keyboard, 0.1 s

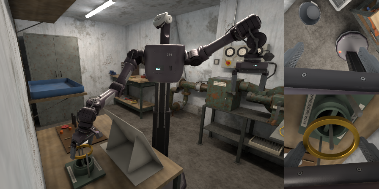R -307 463 654, -27 96 11, -37 0 -93, 105. L 490 144 671, 0 100 0, -99 0 12, 110. Base. Camera 1410, 0 25 97, 100 0 0

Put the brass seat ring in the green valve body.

R> f14 x10
